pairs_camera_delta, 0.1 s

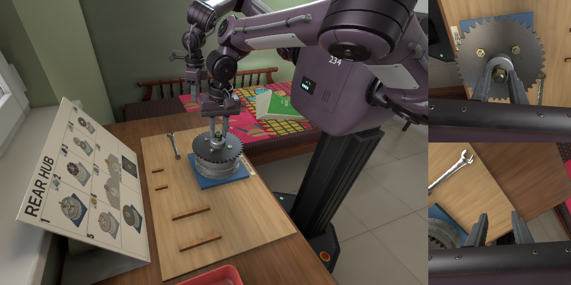R -73 -182 856, -2 79 61, 18 -60 78, 36. L 13 -31 676, -2 79 62, -99 7 -13, 25. Base. Camera 552, 2 -79 -61

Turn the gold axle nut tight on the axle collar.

R: position x=+0 y=+0 z=+0 rotation rx=+0.0 ry=+0.0 rz=+0.0 | L: position x=+0 y=+0 z=+0 rotation rx=+0.6 ry=-21.8 rz=-17.6 | base forward=+0 left=+0 turn_left=+0.0
